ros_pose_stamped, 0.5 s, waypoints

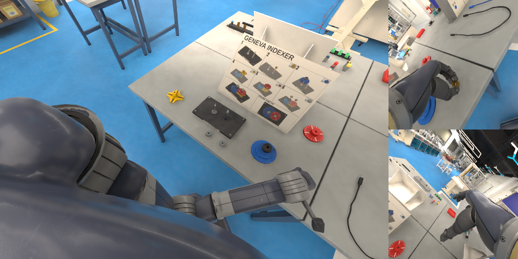R 632 -338 546, 36 -8 -93, 93 2 36, 96, tips 15 -12 123, 23 106 124, 6 106 125, -10 40 66, -21 39 60. L 342 -262 40, 3 -3 -100, -71 71 -4, 13, tips 15 -33 124, 23 -62 125, 5 -61 125, -9 -40 60, -20 -39 54. Camera 94 26 661, 45 22 -87, 43 -90 0
right_pose: {position: {x: 0.6324, y: -0.3381, z: 0.5463}, orientation: {x: 0.694, y: 0.695, z: 0.101, w: 0.160}}
right_gripper: {position: 0.0960}
right_thumb: {thumb_x: 0.0150, thumb_y: -0.0123, thumb_z: 0.1230}
right_index: {index_x: 0.0232, index_y: 0.1055, index_z: 0.1243}
right_middle: {middle_x: 0.0061, middle_y: 0.1063, middle_z: 0.1253}
right_ring: {ring_x: -0.0101, ring_y: 0.0397, ring_z: 0.0662}
right_little: {little_x: -0.0211, little_y: 0.0388, little_z: 0.0600}
left_pose: {position: {x: 0.3421, y: -0.2618, z: 0.0404}, orientation: {x: -0.383, y: 0.924, z: -0.018, w: 0.011}}
left_gripper: {position: 0.0132}
left_thumb: {thumb_x: 0.0154, thumb_y: -0.0334, thumb_z: 0.1238}
left_index: {index_x: 0.0235, index_y: -0.0622, index_z: 0.1251}
left_middle: {middle_x: 0.0054, middle_y: -0.0610, middle_z: 0.1247}
left_ring: {ring_x: -0.0094, ring_y: -0.0400, ring_z: 0.0597}
left_little: {little_x: -0.0204, little_y: -0.0390, little_z: 0.0540}

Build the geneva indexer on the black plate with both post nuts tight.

right_pose: {position: {x: 0.6321, y: -0.3373, z: 0.5466}, orientation: {x: 0.694, y: 0.695, z: 0.101, w: 0.160}}
right_thumb: {thumb_x: 0.0149, thumb_y: -0.0120, thumb_z: 0.1231}
right_index: {index_x: 0.0226, index_y: 0.1056, index_z: 0.1243}
right_middle: {middle_x: 0.0054, middle_y: 0.1063, middle_z: 0.1253}
right_ring: {ring_x: -0.0102, ring_y: 0.0400, ring_z: 0.0660}
right_little: {little_x: -0.0214, little_y: 0.0390, little_z: 0.0606}
left_pose: {position: {x: 0.3849, y: -0.1921, z: 0.1124}, orientation: {x: -0.378, y: 0.912, z: -0.144, w: 0.073}}
left_gripper: {position: 0.0006}
left_thumb: {thumb_x: 0.0173, thumb_y: -0.0523, thumb_z: 0.1169}
left_index: {index_x: 0.0225, index_y: -0.0528, index_z: 0.1221}
left_middle: {middle_x: 0.0061, middle_y: -0.0521, middle_z: 0.1206}
left_ring: {ring_x: -0.0104, ring_y: -0.0410, ring_z: 0.0571}
left_little: {little_x: -0.0207, little_y: -0.0400, little_z: 0.0524}
